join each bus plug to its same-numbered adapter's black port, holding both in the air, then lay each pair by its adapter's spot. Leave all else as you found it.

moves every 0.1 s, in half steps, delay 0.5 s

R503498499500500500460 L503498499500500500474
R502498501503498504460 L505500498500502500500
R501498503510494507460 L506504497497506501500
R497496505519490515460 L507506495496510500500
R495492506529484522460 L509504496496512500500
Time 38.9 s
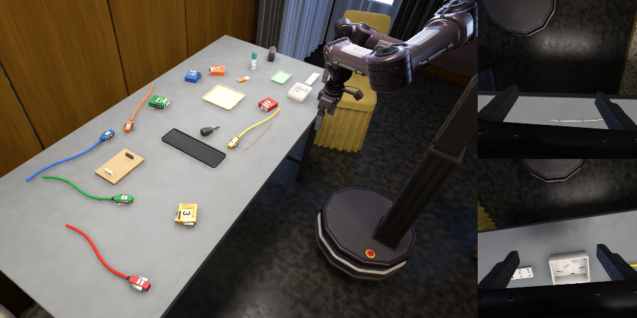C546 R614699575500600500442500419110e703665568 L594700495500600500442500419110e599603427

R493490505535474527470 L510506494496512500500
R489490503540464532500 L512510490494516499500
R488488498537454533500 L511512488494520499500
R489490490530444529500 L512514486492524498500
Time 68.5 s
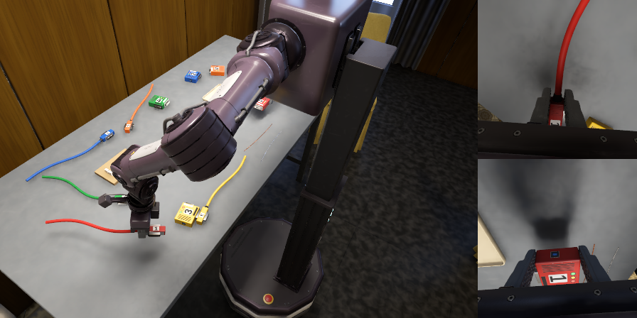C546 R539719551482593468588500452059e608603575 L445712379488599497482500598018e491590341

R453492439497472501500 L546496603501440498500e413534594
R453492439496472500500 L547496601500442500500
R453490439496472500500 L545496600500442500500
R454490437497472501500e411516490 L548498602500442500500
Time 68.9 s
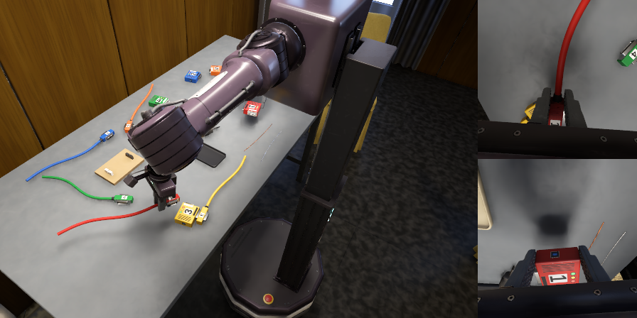C546 R528717537489592462596500473059e596609577 L454712402489599493440500580018e478595348

R455490438497472501500 L547496601500444500500
R454490440497474501500 L548496602500444500500e463524623
R457492439497476501500 L547496604500446500500e467502632
R460492443497476501500 L546496603500448500500e480496629
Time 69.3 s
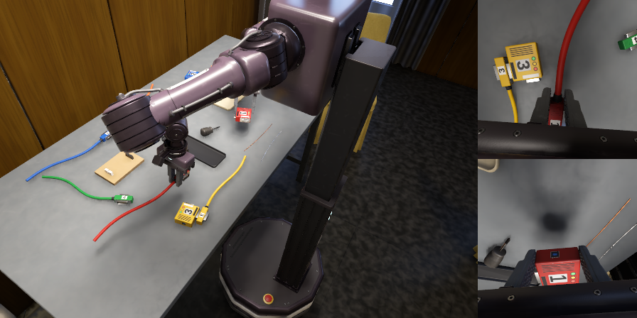C546 R517716523498591458600500494059e581615578 L463711425494599489412500547018e460603366

R464492452498480499500 L543496595500454500500e492492615
R471492460498486499500 L542496583500460500500e502496600
R478494468497490501500 L538498565500472500500e507498578
R483494473497492501500 L533498549503484499500e509494561
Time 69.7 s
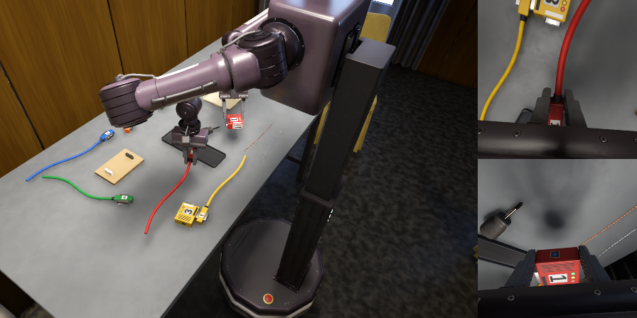C546 R507714510506590457599500515059e562618574 L473711448499599488400500506018e449610391

R488496480500496500500 L523498530502492501500e505492539
R491498486 L513500514
hold
L503498499
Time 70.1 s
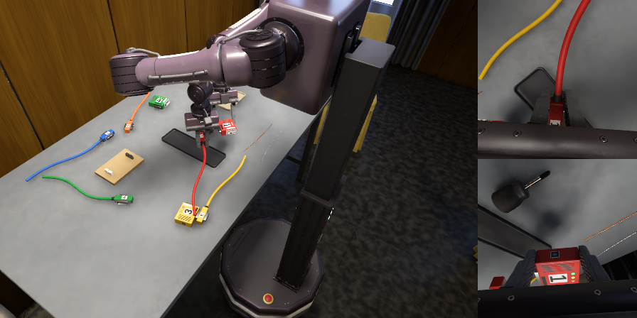C546 R499713500513589457596500528059e547620568 L482711468503599487403500474018e447609417

hold
hold
hold
hold
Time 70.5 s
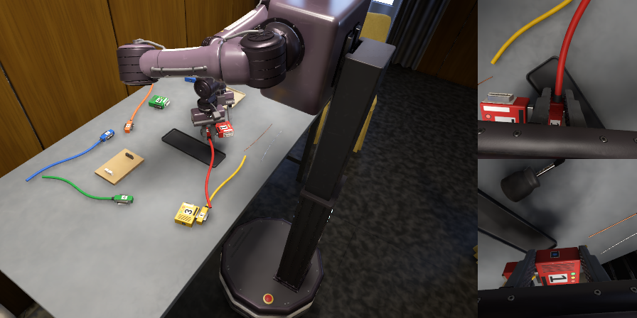C546 R496713497514589457595500531059e543621565 L486711474503599488405500469018e448608427

L501500498
L499500497
hold
hold
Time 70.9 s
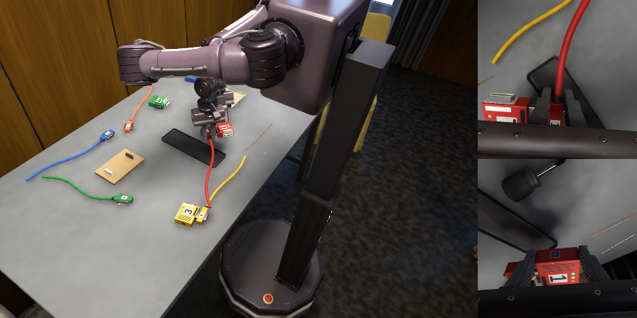C546 R496713497514589457595500531059e542621565 L486711474503599488405500469018e448608427

hold
L512498499498498499500
L518498500
L517500502
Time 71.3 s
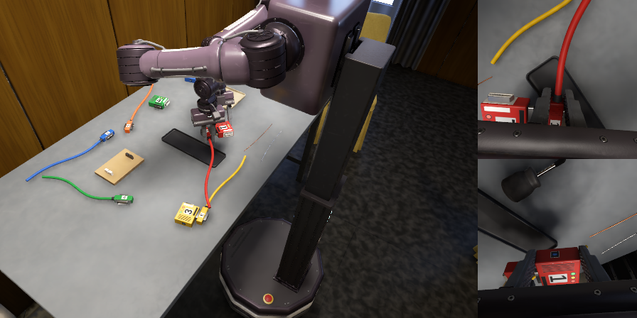C546 R496713497514589457595500531059e543621565 L486711473503599488405500469018e448609427

L514500503
R501498498 L512498502
R499498497 L511498501501500498500
R495496497 L511498501
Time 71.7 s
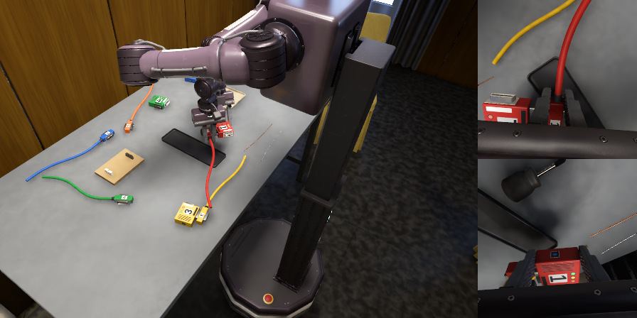C546 R496713497514589457595500531059e543621565 L487711473504599488405500468018e449609427

R493496496499502502500 L511498501502502496500
R492494494498504504500 L512496504502504496500
R491492491 L514496507
R489492487495504504500 L516496513504504497500
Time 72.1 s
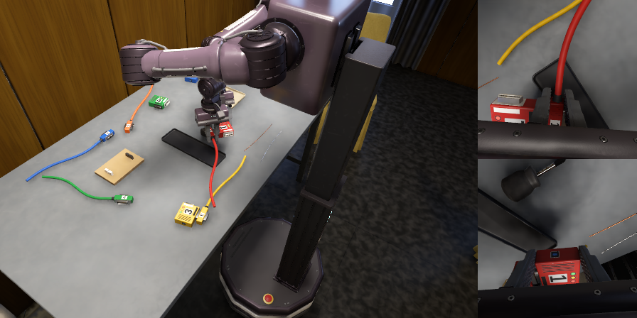C546 R496713497514589457595500531059e543621565 L489711474504599487405500468018e449610429

R488492485 L518498514505506496500
R487490482 L519496516
R484490478 L520496517507506495500
R482490477493504505500 L521496520507506495500
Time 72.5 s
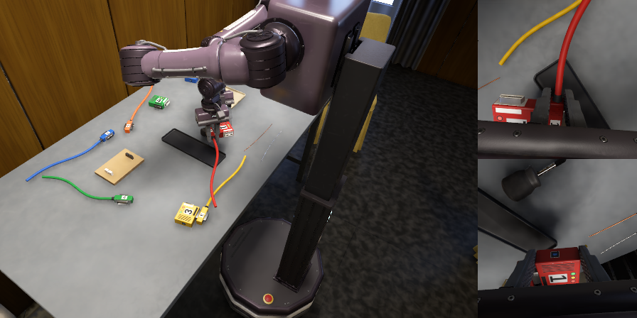C546 R496713497514589457595500531059e542621565 L489711474504599488405500468018e449610429

R482488477 L521496520507506495500
R485488476 L518496521507506495500
R485490476 L518498518
R490494481493504505500 L514498512505502496500
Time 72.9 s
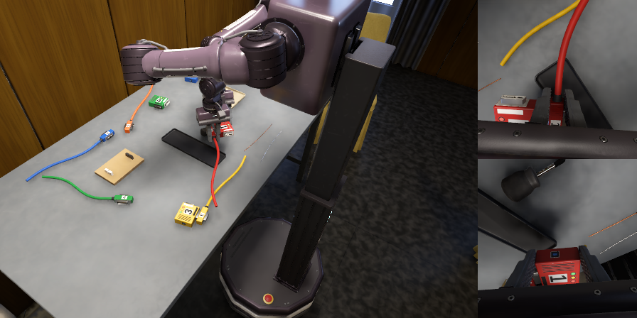C546 R496712497515589457595499532059e542621565 L490711475504599487405500470018e450610430

R494496486495502504500 L510498507504500497500
R497498492498502504500 L505500503501498498500
R502500496499502502500 L504500497500498500500
R504500497500502500500 L502498496499498502500
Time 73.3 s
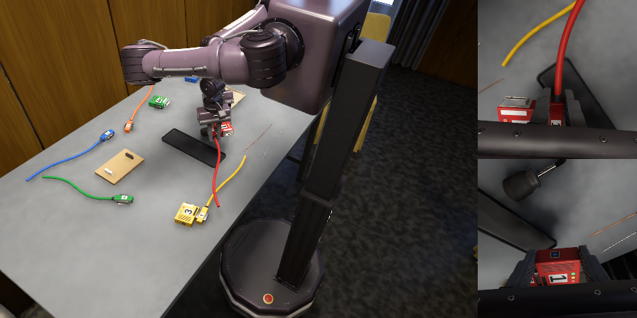C546 R496712497515589457595499532059e542621565 L491711475504599488404501472018e450610430

R504500500 L499498497
hold
hold
R504500500
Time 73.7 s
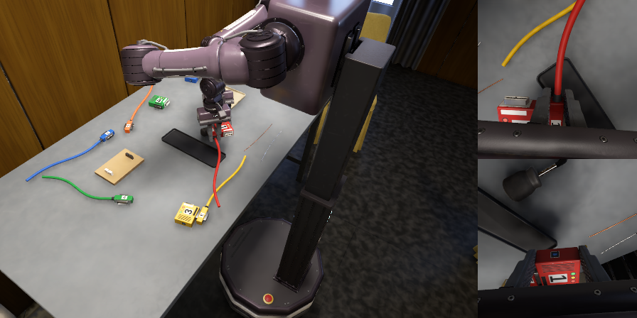C546 R496713497514589457595500532059e542621565 L491711475504599488404501471018e450610430

hold
hold
hold
L500498496500498500515
